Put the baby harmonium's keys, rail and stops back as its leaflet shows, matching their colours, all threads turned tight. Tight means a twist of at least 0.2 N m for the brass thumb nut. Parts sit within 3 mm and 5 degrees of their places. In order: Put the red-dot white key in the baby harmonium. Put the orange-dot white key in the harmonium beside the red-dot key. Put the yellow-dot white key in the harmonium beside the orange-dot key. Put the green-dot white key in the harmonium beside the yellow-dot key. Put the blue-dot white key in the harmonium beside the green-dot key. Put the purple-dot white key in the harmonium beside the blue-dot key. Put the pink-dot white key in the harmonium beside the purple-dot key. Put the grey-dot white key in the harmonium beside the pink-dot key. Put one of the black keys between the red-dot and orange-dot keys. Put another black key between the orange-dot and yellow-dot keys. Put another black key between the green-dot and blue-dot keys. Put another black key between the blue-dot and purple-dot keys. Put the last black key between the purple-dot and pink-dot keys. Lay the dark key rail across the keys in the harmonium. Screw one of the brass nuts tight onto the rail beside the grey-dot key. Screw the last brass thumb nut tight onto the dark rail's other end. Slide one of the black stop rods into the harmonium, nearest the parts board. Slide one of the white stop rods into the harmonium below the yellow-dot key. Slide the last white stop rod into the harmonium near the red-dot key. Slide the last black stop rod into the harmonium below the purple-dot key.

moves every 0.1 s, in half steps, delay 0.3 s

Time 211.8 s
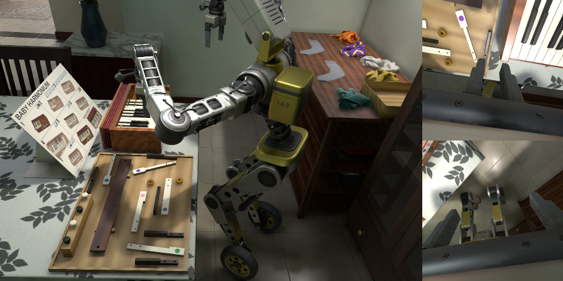C537 R512626605500600500551500586110e576582636 L452652487500600501503499600024e480623429

L514522376
Re500500500 L512526377499502498500e599492465
L512528377497504500500e600466474
L512528377e587468484
L512530377498502501500e570486491
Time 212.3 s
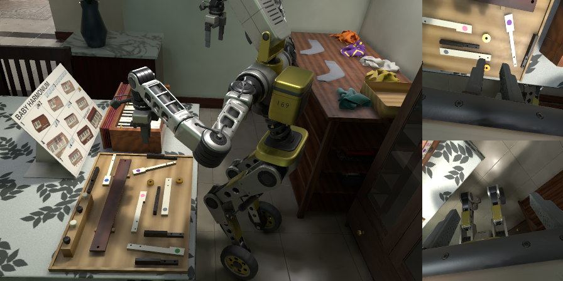C537 R512626605500600500551500586110e576582636 L456657452500600501506499600024e507627411

L512536380500502500500
L513542382500504500500
L511548383
L512556387498502501500
L510564391498502501500e504514499
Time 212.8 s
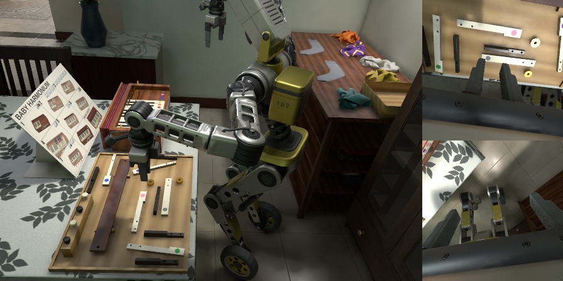C537 R512626605500600500551500586110e576582636 L460666418500600501508499600024e529622407

Re502496499 L508574403e494522499
L505584422500502500500e487520499
L504582448e484518499
L502570476e489520498
L496548495498502501500e492510499
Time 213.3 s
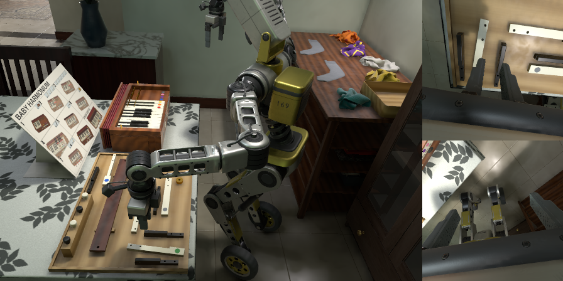C537 R512626605500600500551500586110e576583636 L464684389500600501510499600024e534624407

Le497506502
L498504501
hold
hold
L500512503
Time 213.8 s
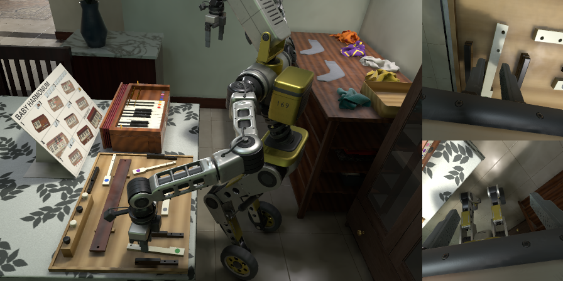C537 R512626605500600500551500586110e576582636 L464697383500600500511500599024e531628407

L500524503500498500500
L498524501
L498516501
hold
L500502500500500500476
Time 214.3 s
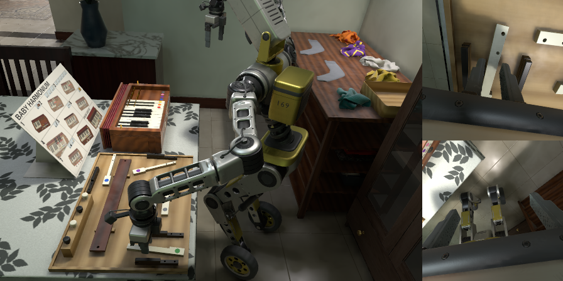C537 R512626605500600500551500586110e576582636 L464701384500600500510500599024e530628407

hold
L500500500
hold
L500496500
L500472500
L499446506
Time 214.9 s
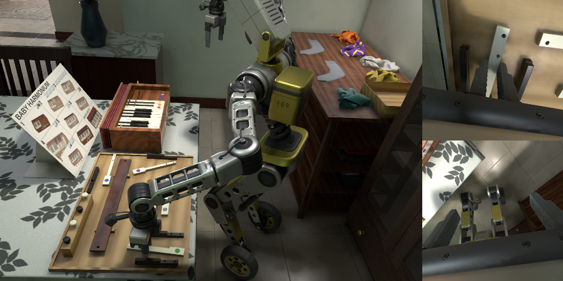C537 R512626605500600500551500586110e576582636 L464702384500600500510500599015e530629407

L497432527e514488499
L492428550
L485430575
L483434596500498500500
L483442606e493492500
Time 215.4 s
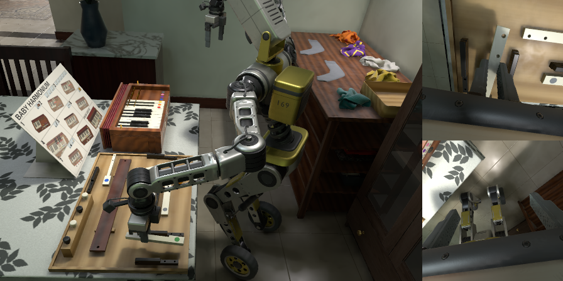C537 R512626605500600500551500586110e576582636 L463690388500600500510500599015e532626407

L481450610502498499500e478498501
L478456612502498499500e464500501
L479460614502498499500e455502503
L479464617502498499500e445500506
L480468619502498499500e431504511
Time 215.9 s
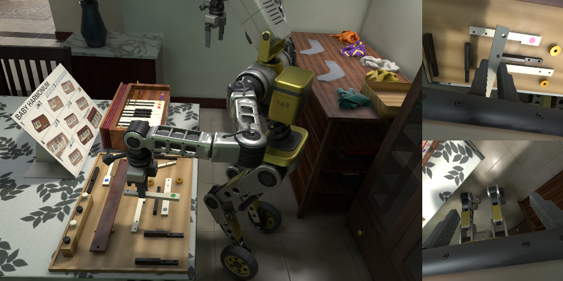C537 R512626605500600500551500586110e576582636 L457672418500600499509501600015e529623407

L480470619500498500500
L479472617500498500500
L479474617502496499500
L480476619
L480478619
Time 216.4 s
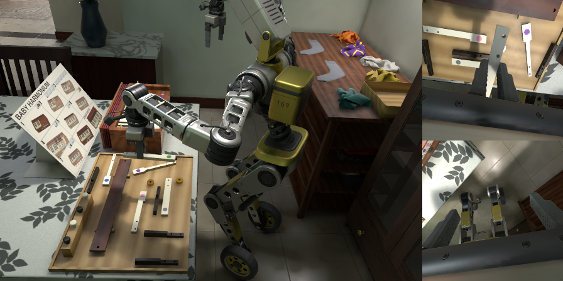C537 R512626605500600500551500586110e576582636 L452664448500600499507501600015e514624409

L480480619500498500500
L478484620
L478486620501498502500
L479488621501496502500
Re502500499 L479490621e432488597
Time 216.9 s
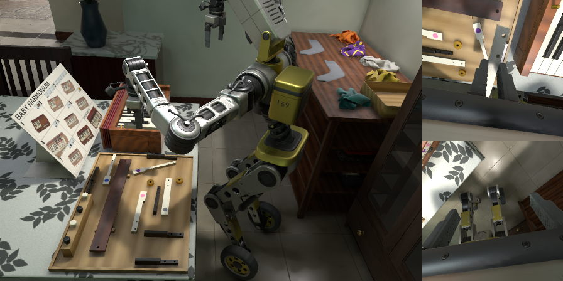C537 R512626605500600500551500586110e576582636 L446658481500600500505500600015e487626422

L479492621e445466597
L479494621503498500500e457462593
L479500621e464464600
L478504620500498500500e472474607
L478510620
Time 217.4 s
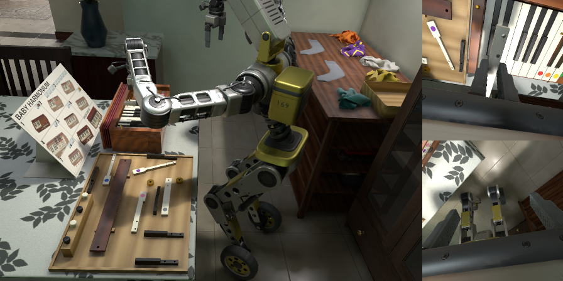C537 R512626605500600500551500586110e576582636 L440655514500600499502501600015e466623448

L478518620501498502500
L477530615
L479542607501498502500
L484554583
L488558555
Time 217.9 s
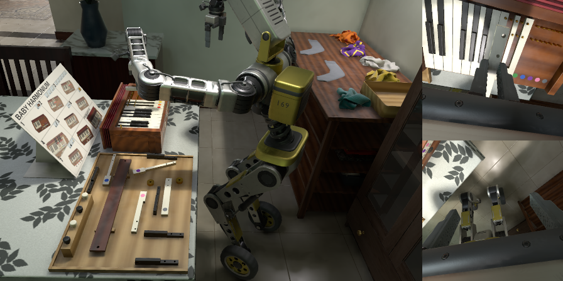C537 R512626605500600500551500586110e576582636 L434657548501600499500501600015e458618479

L493556527
L496550508
L497530500
L499510498
hold
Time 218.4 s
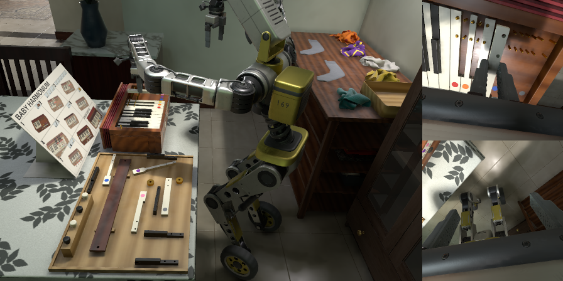C537 R512626605500600500551500586110e576582636 L430672564500600499499501600015e460623499

hold
L498504501500498500500
L498510501502496499500
L500510500502496499500
L500508500
L500510500
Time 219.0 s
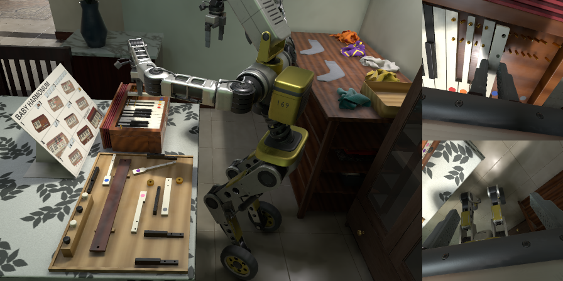C537 R512626605500600500551500586110e576582636 L430675564500600500499500600015e460625499

L500514500
L500516500
L500514500
L500512500500502500500
L499510498501504502500
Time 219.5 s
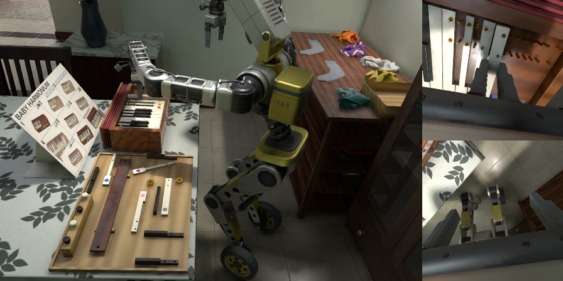C537 R512626605500600500551500586110e576582636 L430678565501600501497499600015e459626499

hold
hold
hold
L500500500500500500510
L500500500500500500506
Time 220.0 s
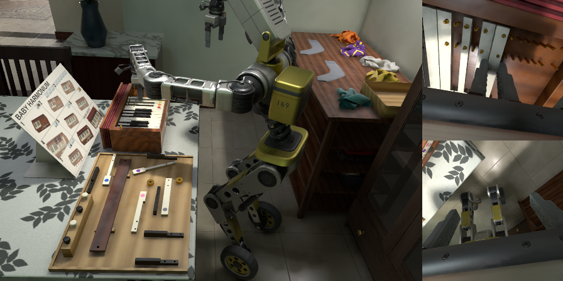C537 R512626605500600500551500586110e576582636 L430681564500600501499499600015e459628498

hold
hold
L500482500
L499450498
L498428487500504500500
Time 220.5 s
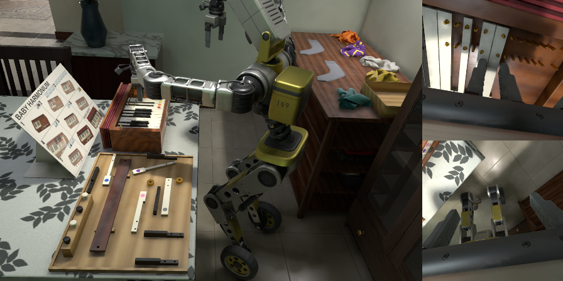C537 R512626605500600500551500586110e576582636 L430681564500600501499499600021e459628498

L495424466498512501500
L489432437500522500496
L483444406499536498500
L481462385499548498500
L479480379500556500500
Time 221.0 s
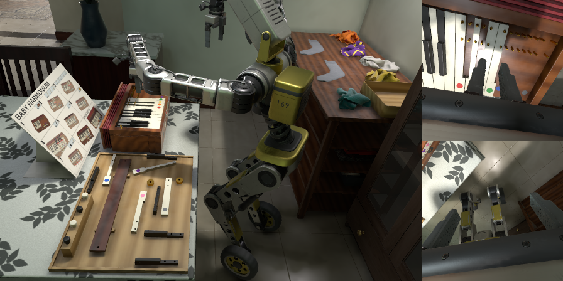C537 R512626605500600500551500586110e576582636 L430667561499600501503499600021e459622495

L478494378500560500500
L478506375497562500500
L479518376497562500500
L479528379500562500500
L480538381500562500500
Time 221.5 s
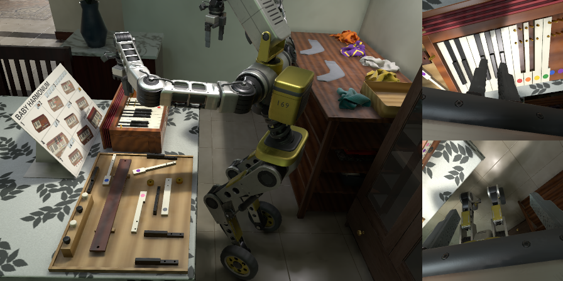C537 R512626605500600500551500586110e576582636 L425658530500600501547499588017e459620468

L480546384499562498500
L480558391499560498500
L482570397500558500500
L484584410498552501500
L488596429498540501500
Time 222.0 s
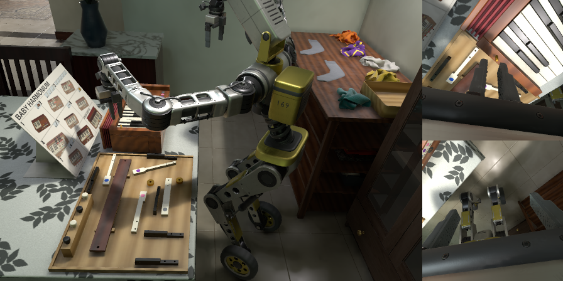C537 R512626605500600500551500586110e576582636 L419666497500600500588500547017e468625444

L491596454500524500500
L496582478500512500500e505508494
L500556493
L500522500
hold
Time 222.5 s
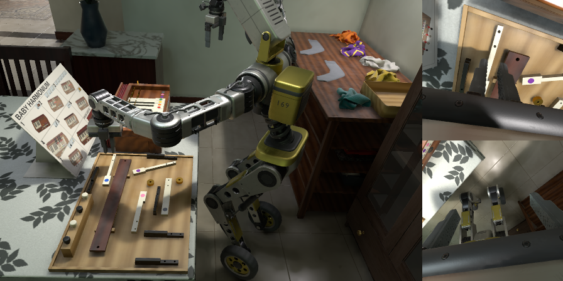C537 R512626605500600500551500586110e576582636 L416690475500600500600500507017e475631434

hold
L501504502
L502510503500502500500
L502514503
L501518502
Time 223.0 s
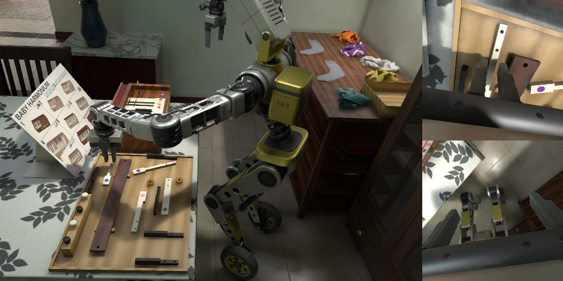C537 R512626605500600500551500586110e576582636 L416697474500600500600500505017e475631434

L500516500
L499514498
hold
L500502500500500500483
hold
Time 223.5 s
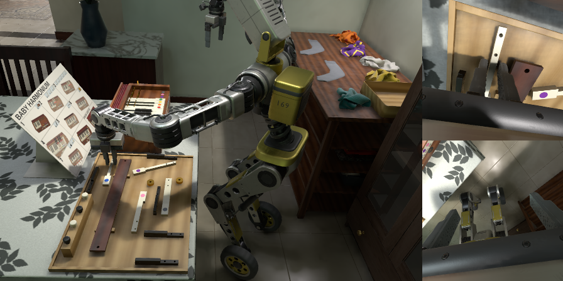C537 R512626605500600500551500586110e576582636 L416702474500600500600500504017e475632434

hold
hold
L500494500
L500468500
L500438500500498500500
L502410506500494500500
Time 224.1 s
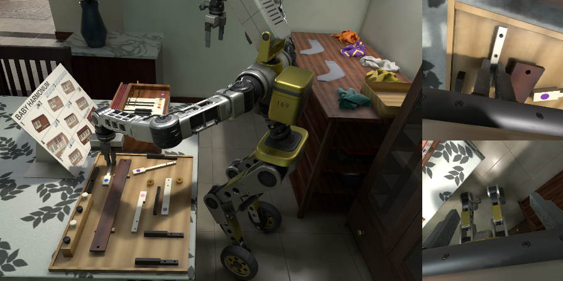C537 R512626605500600500551500586110e576582636 L416702474500600500600500504009e474632435

L502394513500488500500
L504390526500478500500
L507392544499468498500
L510402562499458498500
L511414576500452500500
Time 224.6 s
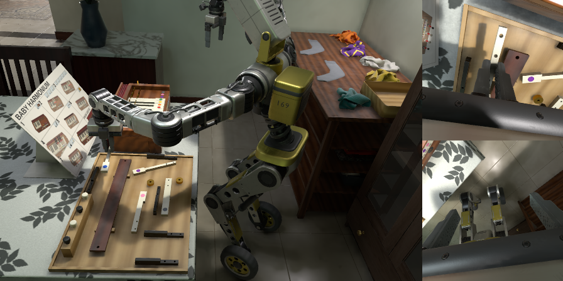C537 R512626605500600500551500586110e576582636 L416683475500600500600500509009e475628433

L513428589500452500500
L516442600500450500500e467472564
L517458609500450500500e467474574
L518470613500450500500e472476577
L517482616502450499500e476478582
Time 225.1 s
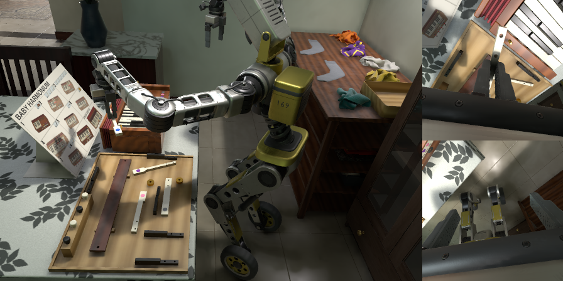C537 R512626605500600500551500586110e576582636 L419658494500600500588500547009e468622444

L517490616500450500500e482472585
L519500617500452500500e489474587
L519510617501452502500e491488593
L517520616501450502500
L517530611500450500500
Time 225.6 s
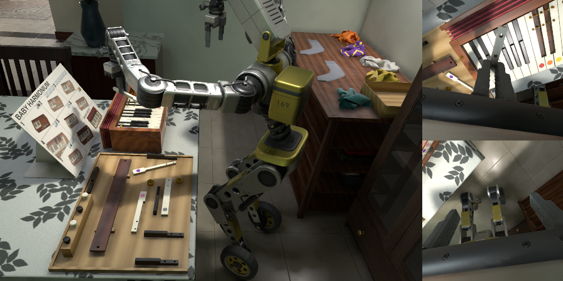C537 R512626605500600500551500586110e576582636 L424650528500600499553500585009e459613472

L517542609500456500500
L517554601501462502500
L513564582501472502500
L509568560501482502500
L504562532
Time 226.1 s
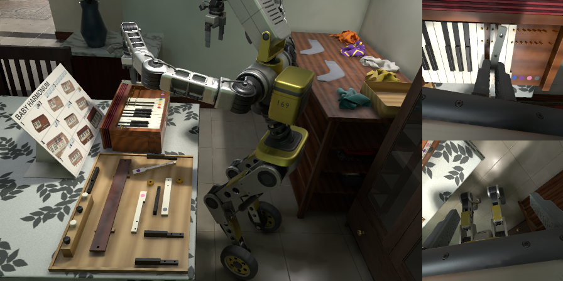C537 R512626605500600500551500586110e576582636 L428657557501600499515501599009e460615494

L501548512
L500526503
L500510500
hold
hold
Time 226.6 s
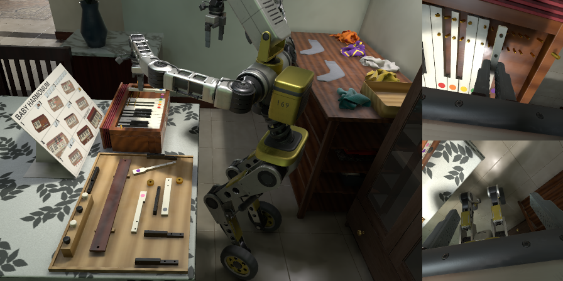C537 R512626605500600500551500586110e576582636 L430674571500600500500500600009e462623506

L500504500502496499500
L500508500
L500508500
L500508500500498500500
L500512500
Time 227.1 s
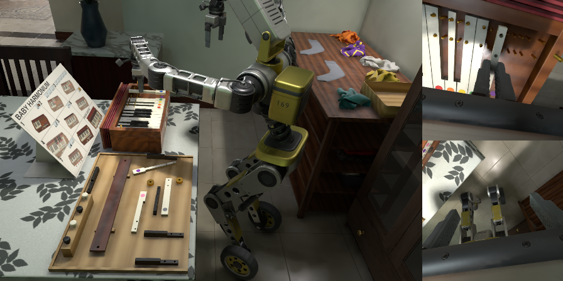C537 R512626605500600500551500586110e576582636 L430675571500600500498500600009e462623506

L499514498
L499514498
L500514500
L500512500500502500500
L500510500500504500500
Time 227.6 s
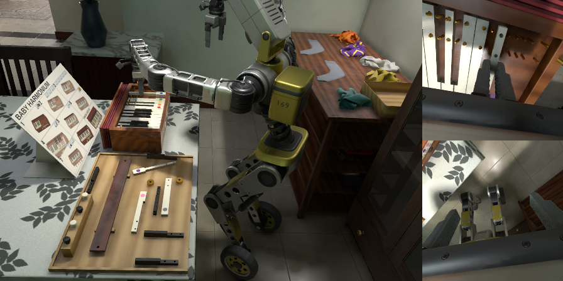C537 R512626605500600500551500586110e576582636 L430678571500600501497499600009e462625506

hold
hold
hold
L500500500500500500510
L499500498500500500506
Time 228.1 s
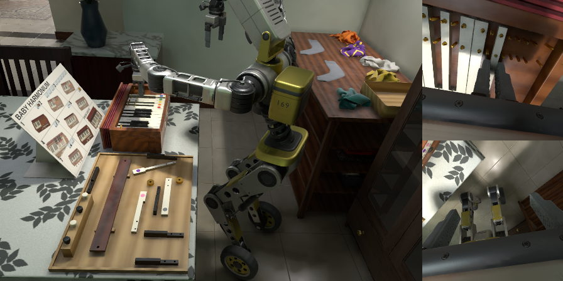C537 R512626605500600500551500586110e576582636 L430681571500600501499499600009e462626506

hold
hold
L502482499
L502448499
L503416488500510500500
